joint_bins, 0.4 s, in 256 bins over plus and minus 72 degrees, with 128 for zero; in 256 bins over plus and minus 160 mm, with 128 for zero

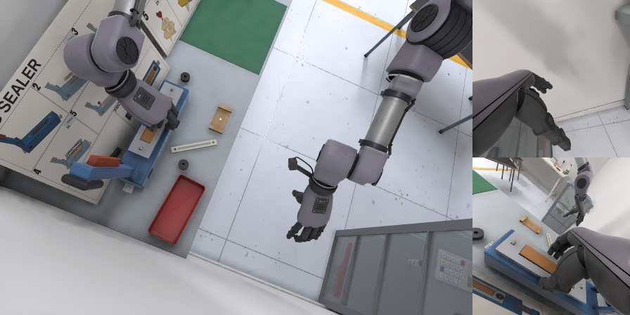R joints 0 36 83 73 -79 -84, 382 -410 74, 0 0 -100, 27 96 0, 47, tips 15 16 125, 23 78 125, 5 78 125, -11 40 60, -27 38 55. L joints 29 -16 35 148 31 -154, 568 -19 -4, 0 0 -100, -100 0 0, 96, tips 15 12 123, 26 -105 124, 5 -106 125, -16 -106 122, -40 -102 103. Torso joints 614. Base. Camera 674 -308 774, -29 14 -95, -10 98 18

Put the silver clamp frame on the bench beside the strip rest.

124 133 138 132 128 135 85 128 128 128 128 128 128 128 128 128 128 129 127 128 129 126 128 128 128 128 128 128 255 128 128 128 128 128 128 128 128 128 128 128 128 128 128 128 128 128 128 128
